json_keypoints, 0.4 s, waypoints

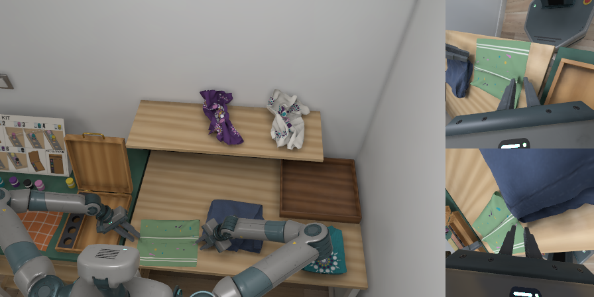R 464 -158 39, 11 51 -85, -61 -64 -47, 22. L 471 135 39, -4 -53 -85, -39 79 -47, 22. Base. Camera -332 -358 1637, 64 8 -76, 11 -99 -1
{"right": {"points": [450.7, -219.8, 141.3, 477.2, -144.5, 49.2, 451.1, -171.5, 29.4]}, "left": {"points": [475.9, 198.0, 140.7, 462.8, 151.1, 29.0, 479.2, 118.1, 48.8]}, "base": [0.0, 0.0, 0.000]}

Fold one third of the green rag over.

{"right": {"points": [445.8, -224.1, 148.2, 472.1, -148.8, 56.0, 446.0, -175.8, 36.3]}, "left": {"points": [475.2, 203.9, 146.9, 461.9, 157.1, 35.2, 478.3, 124.1, 54.9]}}
